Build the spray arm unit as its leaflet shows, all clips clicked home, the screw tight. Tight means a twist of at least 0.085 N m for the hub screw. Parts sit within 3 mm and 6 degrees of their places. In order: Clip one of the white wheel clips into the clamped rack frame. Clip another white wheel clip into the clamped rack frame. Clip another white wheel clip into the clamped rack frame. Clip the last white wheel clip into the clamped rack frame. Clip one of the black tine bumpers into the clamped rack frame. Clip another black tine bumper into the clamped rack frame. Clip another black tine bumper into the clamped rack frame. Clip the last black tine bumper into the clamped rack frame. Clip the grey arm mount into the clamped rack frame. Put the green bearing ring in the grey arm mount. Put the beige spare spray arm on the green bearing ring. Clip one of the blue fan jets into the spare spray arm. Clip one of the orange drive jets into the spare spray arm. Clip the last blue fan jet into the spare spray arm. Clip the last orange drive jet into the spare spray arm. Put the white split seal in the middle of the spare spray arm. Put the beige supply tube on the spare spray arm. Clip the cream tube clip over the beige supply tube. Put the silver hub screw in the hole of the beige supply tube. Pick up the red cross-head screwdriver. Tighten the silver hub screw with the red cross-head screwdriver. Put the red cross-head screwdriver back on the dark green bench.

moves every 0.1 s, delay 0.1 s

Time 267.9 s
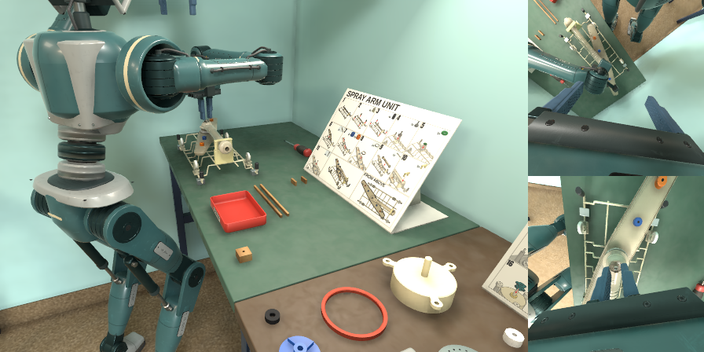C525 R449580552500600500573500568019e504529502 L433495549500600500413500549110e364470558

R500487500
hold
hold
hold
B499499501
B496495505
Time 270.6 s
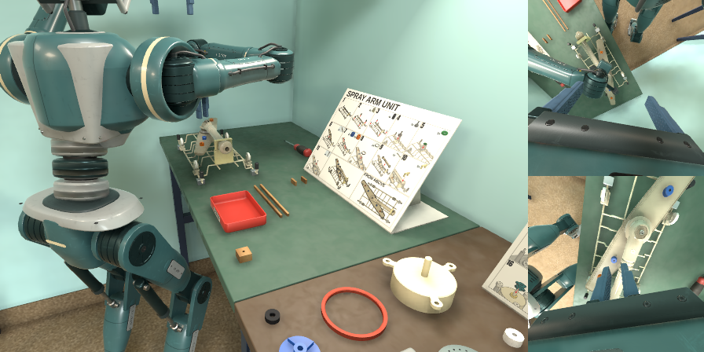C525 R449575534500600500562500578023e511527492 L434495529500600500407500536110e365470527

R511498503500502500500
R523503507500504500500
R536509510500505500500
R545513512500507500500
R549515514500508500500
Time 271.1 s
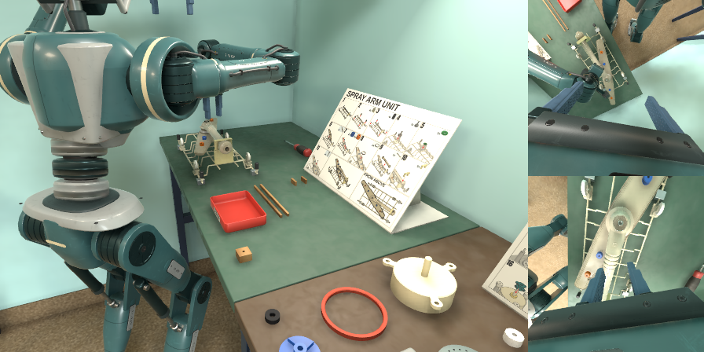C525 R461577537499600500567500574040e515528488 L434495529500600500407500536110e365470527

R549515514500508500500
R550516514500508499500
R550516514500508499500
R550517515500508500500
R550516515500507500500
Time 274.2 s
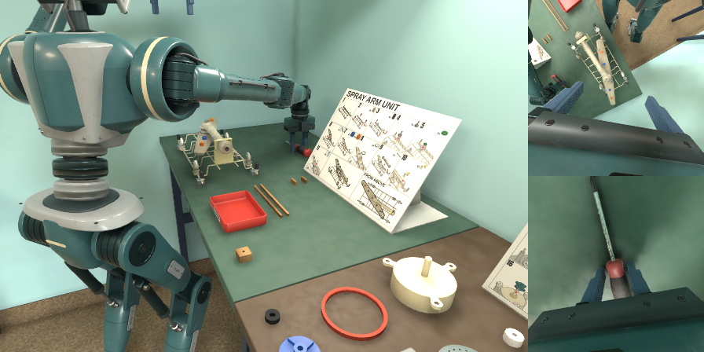C525 R536615559500600500592500540040e511545490 L434495529500600500407500536110e365470527

hold
hold
hold
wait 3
R500496500
R500491500
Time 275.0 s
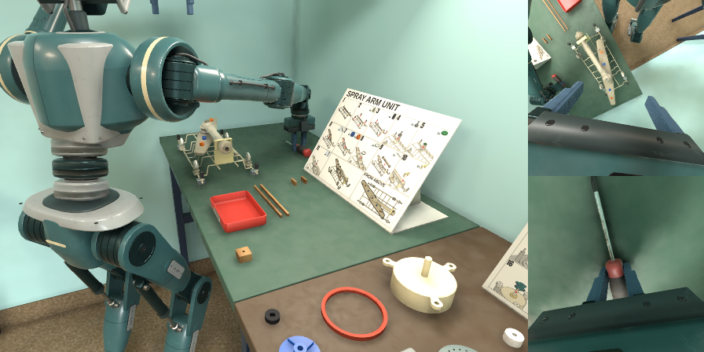C525 R535615559500600500591500540027e512545489 L434495529500600500407500536110e365470527

R501482500
R500476500
R499474500501498499500
R497476500502496498500
R494479500503493495500
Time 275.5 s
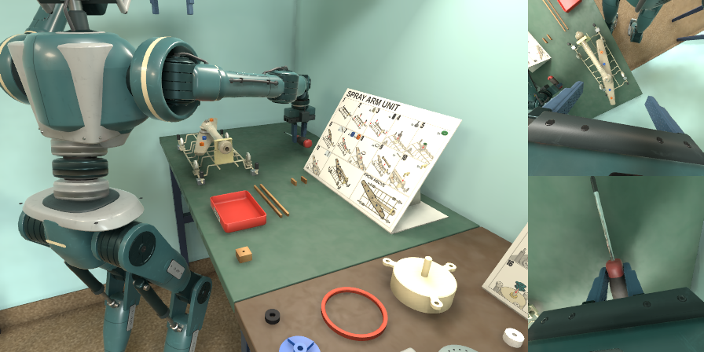C525 R535605559501600501591499542027e514541487 L434495529500600500407500536110e365470527

R491483500504489493500
R488486500505486491500
R487487500505485490500
R487488500505485490500e509491486
R487488501506485490500e508491487
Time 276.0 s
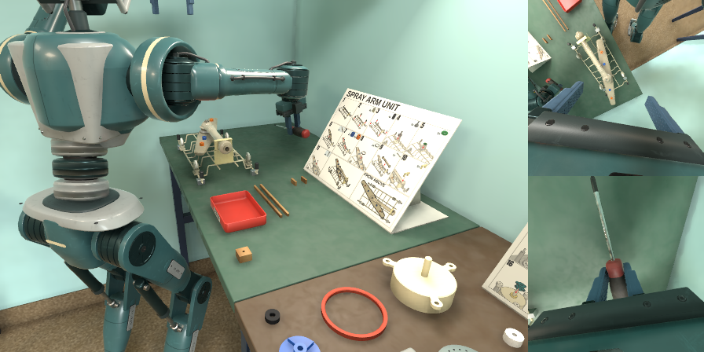C525 R530597559515598510578482560027e520537479 L434495529500600500407500536110e365470527

R486488501506485490500e507493488
R486489500506485490500e507494487
R486488501506485490500
R486487501505485490500
R486487501505485490500
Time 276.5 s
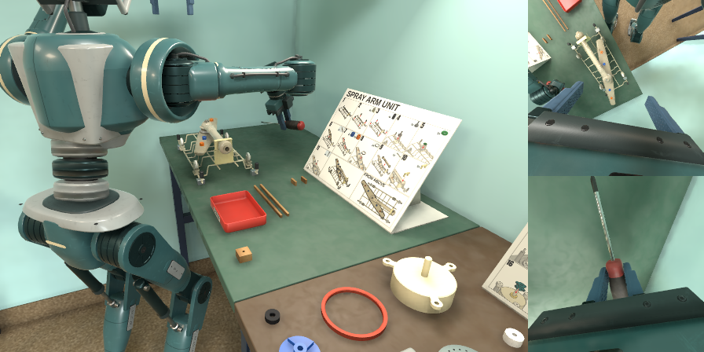C525 R522590559529591528550460577027e524532472 L434495529500600500407500536110e365470527

R486488501506485490500
R486487501506485490500
R485487501506485490500
R485487501507485490500
R485487500507485490500
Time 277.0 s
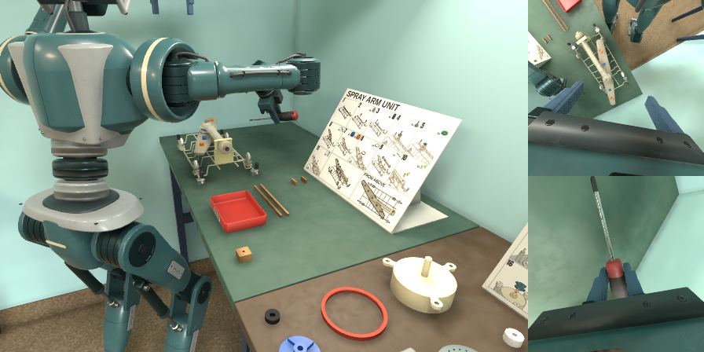C525 R514583560535581547519445581027e526531466 L434495529500600500407500536110e365470527

R484487500507485491500
R484487501507485491500
R484487501507484491500
R484487501507485491500
R483487501507485490500
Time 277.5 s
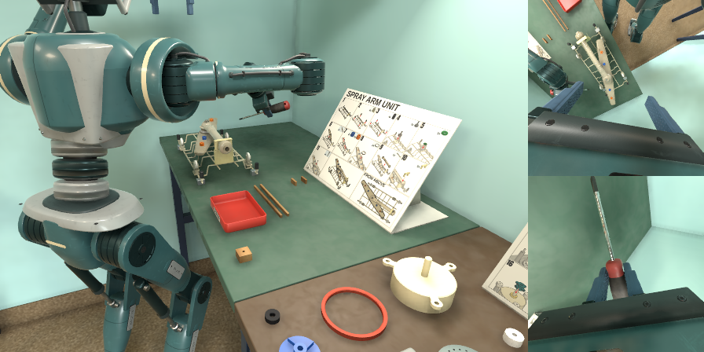C525 R507577560532569565490435575027e528531462 L434495529500600500407500536110e365470527

R483487500507485490500
R483487500507484491500
R484487500507485491500
R483487500507485491500
R482487500508485491500
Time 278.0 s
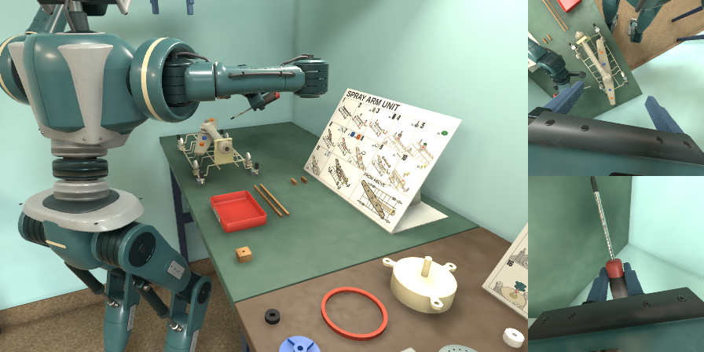C525 R497570560521554582456431557027e529531456 L434495529500600500407500536110e365470527

R482487500508485491500
R483487499508485491500e502498490
R482487499508484491500e502496491
R482487499508484492500e502498490 L500500500500500500460
R481487499509485492500e501507490 L501501502500497500460e500500500
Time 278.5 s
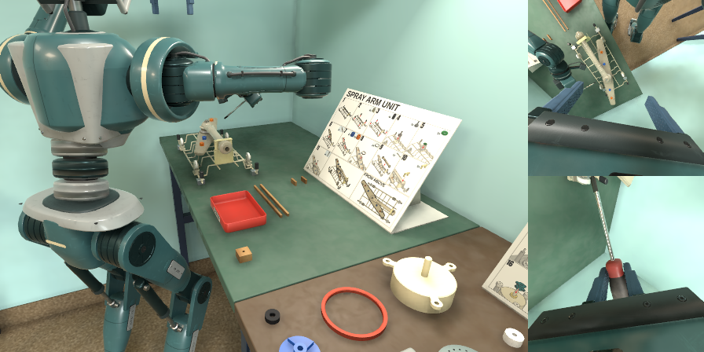C525 R487563560504539592432433531027e530530451 L434495529500600500407500536110e365470527

R482487499509485492500e501519488 L502502504500494500460
R482487498508485492500e500521489 L504504507500490500460
R482487498508485492500e500514491 L506507509500486500460
R481487498509485491500e500509493 L507508511500482500500
R482488498509485491500e500508494 L508508512501481500500
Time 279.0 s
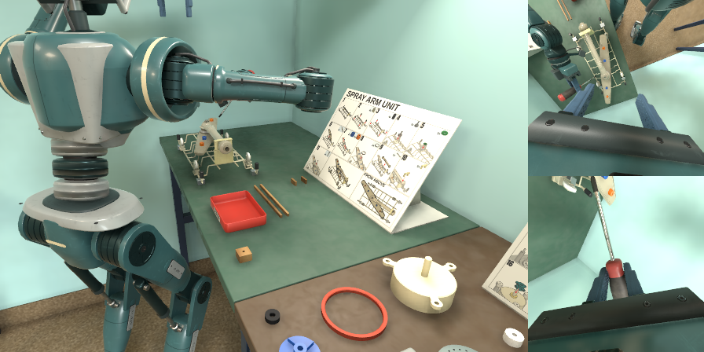C525 R477556559483525595418442500027e530538446 L437498533500600500401500516065e367470527

R482489497508485492500e499508496 L508508512501481500500
R482490497508485493500e499506498 L508507512500482500500
R481492497509485493500e499507499 L507507512500482500500
R481493497510485493500e499503502 L507508512501481500500
R481494497509484493500e500500503 L508508512501481499500
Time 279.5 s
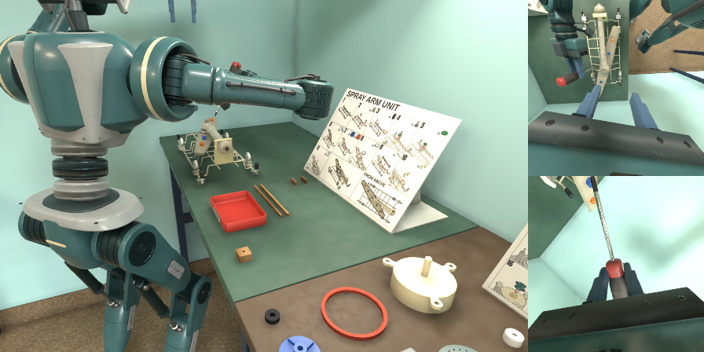C525 R468551558459514590415457469027e530541445 L441502539499600500402499481052e371471527

R483494497509485493500 L507507511500483499500
R490496498506491496500 L504504507500489500500
R497499499502497498500
L500500500
R500500500
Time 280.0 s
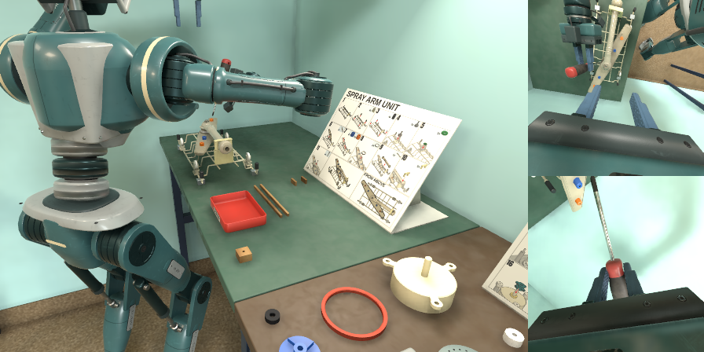C525 R463549557448510585418466454027e530539447 L443504542500600500406500465052e373472527

hold
hold
R492497498504494497500 L503503505500492500500
R484495497508487494500 L506506510500485500500
R481494496509484493500e501473514 L508508513500481500500
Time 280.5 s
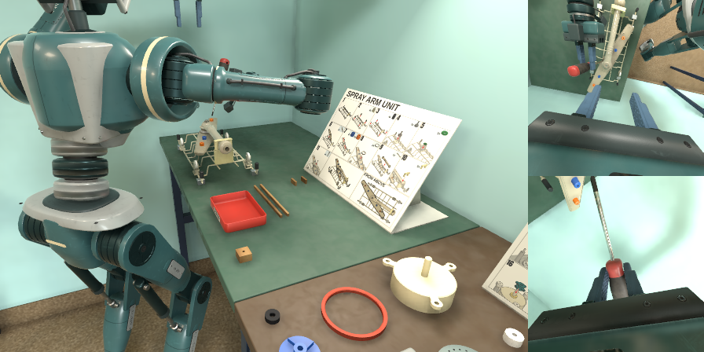C525 R461549557443508582420470448027e530538447 L443505543500600500409500458052e373473527

R481495496509484493500e499470516 L508508512501481500500e506504500
R482495495509485492500e497473517 L508508512501481500500e510505499
R482496495509485492500e495477519 L508508512500482500500
R483496495509486493500e495481517 L507510511500483500500
R485496496508487494500e495484516 L506511509501486500500
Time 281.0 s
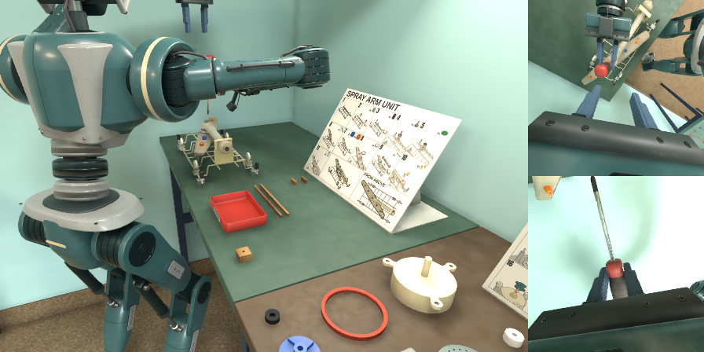C525 R451546554423505564436490424027e529525456 L448509550500600499428499430052e379476527

R488497496506490496500e496488512 L503515506501491499500
R493498498503494498500e497492508 L501519503500495500500
Re498494504 L500521501
R500499500501499499500 L501519500
L500515500
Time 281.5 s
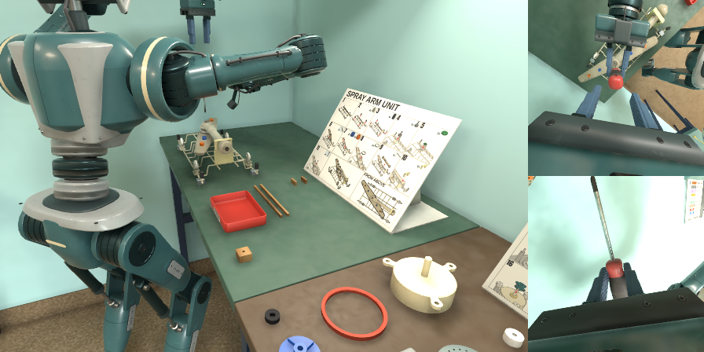C525 R447545553416505554446500416027e527519461 L449518552500600500437500422052e379478529

R500500500500500500500 L500509500
L500505500
hold
hold
hold
L500502500500495499500
